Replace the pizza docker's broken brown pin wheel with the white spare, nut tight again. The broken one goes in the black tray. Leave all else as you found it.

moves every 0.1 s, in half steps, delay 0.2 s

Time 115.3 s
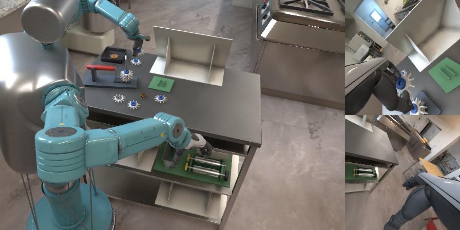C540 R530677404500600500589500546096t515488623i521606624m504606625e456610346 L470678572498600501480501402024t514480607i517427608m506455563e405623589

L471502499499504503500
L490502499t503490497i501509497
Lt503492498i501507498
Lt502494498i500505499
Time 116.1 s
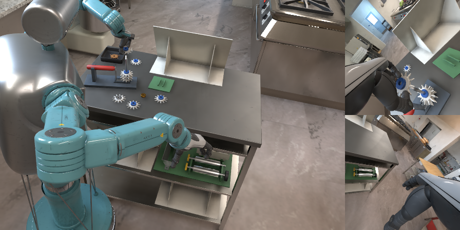C540 R531677404500600500589500546096t515488623i521606624m504606625e456610346 L460678571497600501475500403024t514480607i516427608m506455563e399624591

L502532499
L500530500
L498526501
L498522501
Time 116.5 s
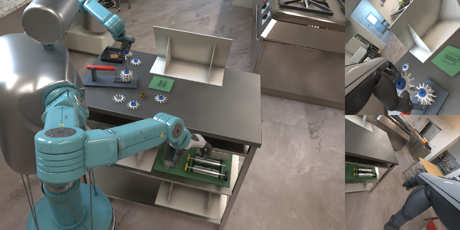C540 R531677404500600500589500546096t515488623i521606624m504606625e456610346 L461684571496600501475500403024t514480607i516427608m506455565e400627592

L500516500
L500512500
L500510500
L500508500
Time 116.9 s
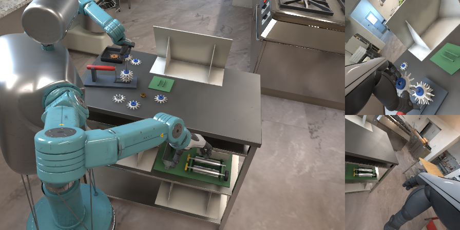C540 R531677404500600500589500546096t515488623i521606624m504606625e456610346 L461688571496600501476500403024t514480607i516427608m506455565e400629592

hold
hold
hold
L500504500
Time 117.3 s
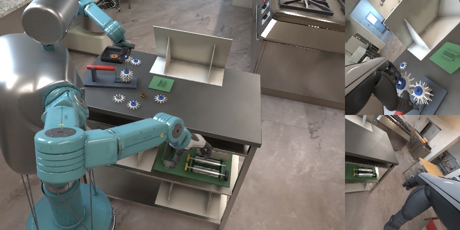C540 R531677404500600500589500546096t515488623i521606624m504606625e456610346 L461689571496600501475500403024t514480607i516427608m506455565e400629592

L500512500499500498500
L500530500496500493500
L498548501493500488500e481522507
L498558501492500491500e485524507
L500556500492500498500i501505498m500500499e497520502
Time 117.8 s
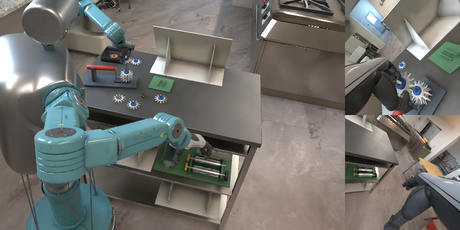C540 R531677404500600500589500546096t515488623i521606624m504606625e456610346 L461694571500600499476499403024t514480607i516427608m506455565e399632593

L501544502t502493498i501506498e501520502
L501522502497502499500m500500499e500510500
L500510500t502492498i501507498
L500502500500500500500
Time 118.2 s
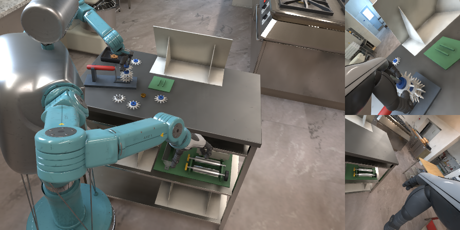C540 R531677404500600500589500546096t515488623i521606624m504606625e456610346 L461704571502600494475495403024t515480607i517427608m506455563e398636593

Lt502491497i501508497
Lt502490497i501509497
hold
Lt502491498i501508498
Lt501497500i500502500m500501505
